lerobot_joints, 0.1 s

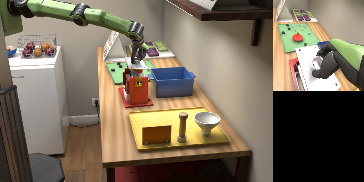R joints -52 89 22 75 108, 236 -732 241, 2 29 -96, 98 -18 -3, 40, tips 14 20 124, 24 74 126, 6 75 124, -10 43 56. Torso joints 838. Base. Camera -1214 -1404 763, 83 38 -40, 42 -91 -1
{"j1.pos": -52.4, "j2.pos": 88.9, "j3.pos": 21.9, "j4.pos": 75.2, "j5.pos": 107.5, "grip.pos": 42, "thumb_x.pos": 14.3, "thumb_y.pos": 19.7, "thumb_z.pos": 124.3, "index_x.pos": 23.5, "index_y.pos": 74.2, "index_z.pos": 125.7, "middle_x.pos": 6.4, "middle_y.pos": 75.1, "middle_z.pos": 123.8, "ring_x.pos": -9.9, "ring_y.pos": 42.9, "ring_z.pos": 55.5, "t1.pos": 837.8, "forward.pos": 0.0, "left.pos": 0.0, "turn_left.pos": 0.0}

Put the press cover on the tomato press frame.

{"j1.pos": -52.3, "j2.pos": 87.8, "j3.pos": 24.2, "j4.pos": 72.0, "j5.pos": 104.6, "grip.pos": 26, "thumb_x.pos": 18.2, "thumb_y.pos": 47.1, "thumb_z.pos": 117.2, "index_x.pos": 20.9, "index_y.pos": 53.5, "index_z.pos": 120.5, "middle_x.pos": 6.4, "middle_y.pos": 66.6, "middle_z.pos": 122.0, "ring_x.pos": -9.9, "ring_y.pos": 42.9, "ring_z.pos": 55.4, "t1.pos": 837.9, "forward.pos": 0.0, "left.pos": 0.0, "turn_left.pos": 0.0}
